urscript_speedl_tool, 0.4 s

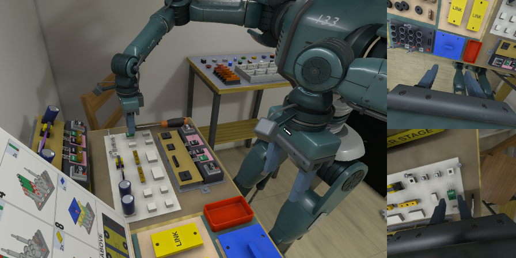R -176 484 709, 1 100 0, -35 0 94, 28. L 177 318 328, 0 100 0, -35 0 94, 62. Base. Camera 534, 4 56 83, 100 -6 0

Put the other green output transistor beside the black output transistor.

speedl(in_tool([0.003, 0.003, 0.017, 0.00, 0.00, 0.00]), a=5) # right
rq_move(189) # right
speedl(in_tool([0.000, 0.000, 0.000, 0.00, 0.00, 0.00]), a=5) # left
rq_move(111) # left
set_base([0.000, 0.000, 0.000])
